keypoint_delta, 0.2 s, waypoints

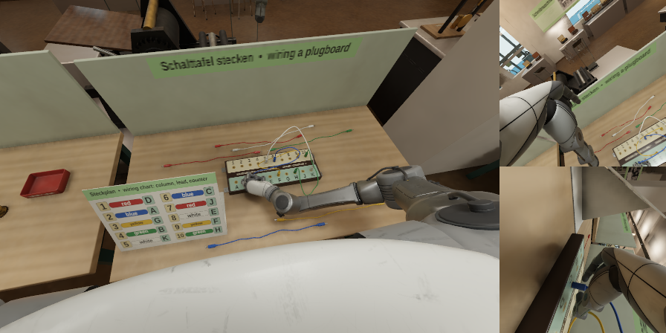R 17 752 392, -3 52 85, -100 -6 0, 12, tips 16 30 122, 18 72 124, 7 46 78, -11 43 69. L 13 137 440, 0 100 0, 18 0 -98, 73, tips 9 10 133, 16 -112 134, 6 -47 80, -11 -44 71. Base. Head -10 59. Camera 1610, 0 86 51, 100 0 0

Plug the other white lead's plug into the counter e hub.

R500470490504500500496500500t500500500i500499500m500501501r500500501 L500500500501500496499500505t500500500i500500501m500500501r500500500 B500500500
